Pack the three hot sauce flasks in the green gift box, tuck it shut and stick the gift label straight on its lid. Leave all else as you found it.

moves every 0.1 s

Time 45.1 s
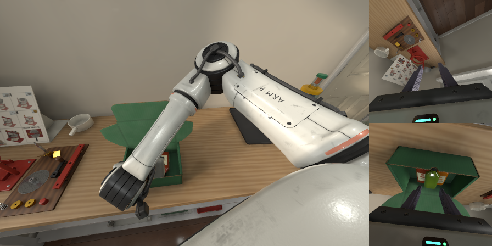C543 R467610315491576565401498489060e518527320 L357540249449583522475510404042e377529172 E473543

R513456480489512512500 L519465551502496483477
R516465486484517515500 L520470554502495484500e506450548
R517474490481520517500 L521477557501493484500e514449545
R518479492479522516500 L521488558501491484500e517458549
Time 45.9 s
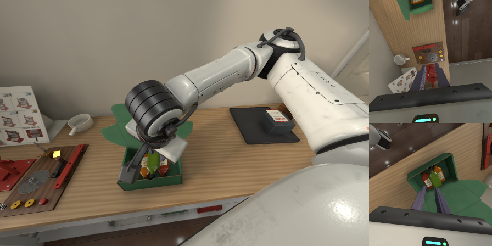C543 R479590307483593531416470545030e551522329 L375537297485598511509512401030e386499218 E473543

L514548541497488495500
L512552536496488496500
L512555533496488498500
L512555532496489499500
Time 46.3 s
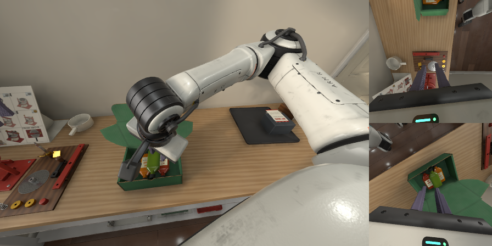C543 R479590307483594531416470545030e552522329 L381559312489599502527505404030e390507236 E473543

L512552530496489499500e516521536
L509542524497491499500e516517530
L506528517498494500500
L503514508
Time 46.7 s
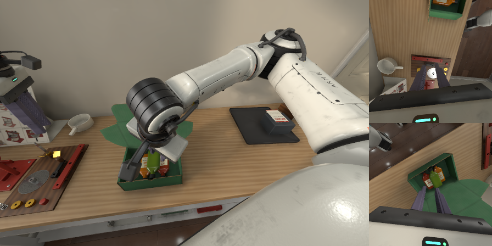C543 R479590307483594531416470545030e552522329 L385576322490599495538499408030e397515249 E473543

L501504503
L500500500501500500500
hold
hold
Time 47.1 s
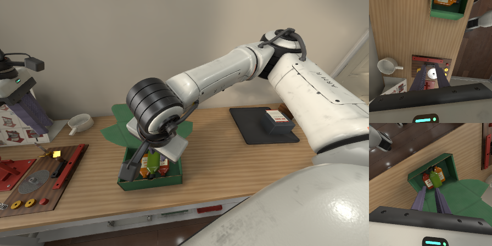C543 R479590307483594531416470545030e552522329 L385576322490599496539500408030e397515250 E473543

B499500499
B495500489
B486500473
R502500500500501500500 L502499500 B476501456
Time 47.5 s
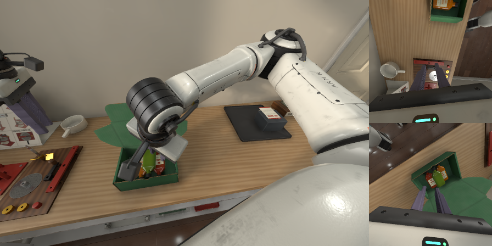C543 R479591307484594531416471545030e550522330 L385576322491599496539500408030e397515249 E473543

L503498500 B469502444
B467502438
L500500500 B469501441
B475501452
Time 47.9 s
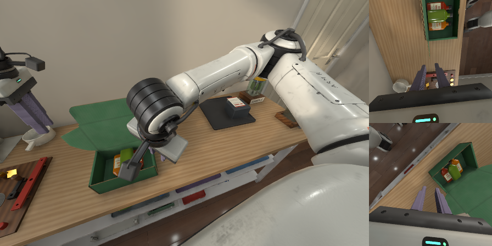C543 R479591307484594531416470546030e549522331 L385576322490599496539500408030e396515249 E473543

B484501468
R498500500500500500500 L498501500 B493501486
L496502500
hold
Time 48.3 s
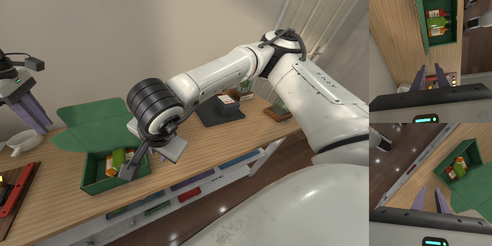C543 R479591307483594531416470545030e552522329 L385576322490599496539500408030e398515250 E473543

hold
hold
hold
hold
R497495510494506503500
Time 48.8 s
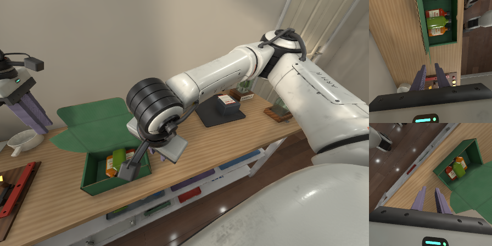C543 R479590307483594531416470546030e552522329 L385576322490599496539500408030e397515250 E473543

R494490521488513505500 L499500500
R491485534482520506500
R488482544479523507500
R485482550480522506500 L499500500
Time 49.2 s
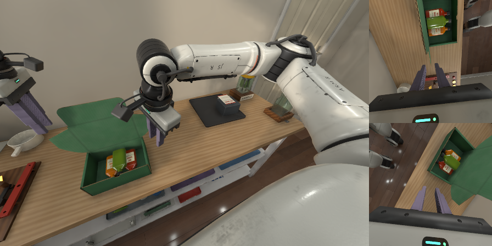C543 R475584321481597512434478572030e561526330 L384576322490599496539500408030e397515250 E473543

R484484551483520504500
R482486551486517502500
R482488551489513501500
R484492545493509501500
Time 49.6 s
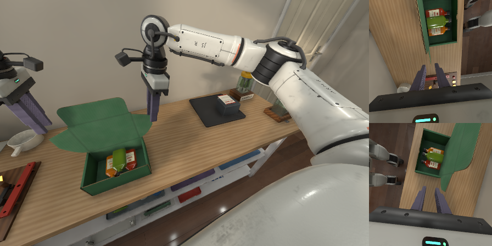C543 R468578343478597494456496590030e554528330 L384576322490599496539500408030e397515250 E473543

R486495537496506500500
R490497525499503500500
R494498515500502500500
R497499508
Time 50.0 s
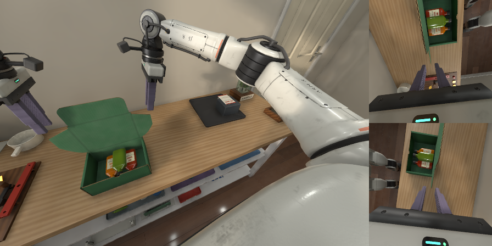C543 R464576354478597490461501592030e545527329 L384576322490599496539500408030e397515250 E473543

hold
hold
hold
R498510499 L499511500
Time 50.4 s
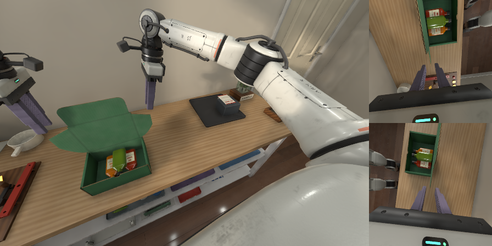C543 R463576355478597491462500592030e544527329 L384576322490599496539500408030e397515250 E473543

R495521498 L498522499
R493530497 L497531499
R492532497 L496533499
R493528497 L497529499
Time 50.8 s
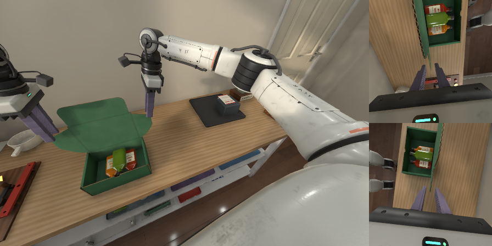C543 R461588354478597491462500592030e544533330 L383588321490599496539500408030e395520249 E473543

R495521498 L498520499
R498511499 L499510499
hold
hold
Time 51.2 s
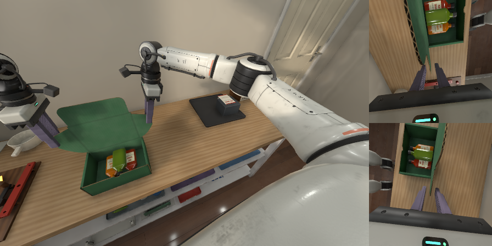C543 R460593353478597491462500592030e543535330 L383593321490599496539500408030e394523249 E473543

R500499500500500500470 L500500500500500500470
hold
hold
hold
hold
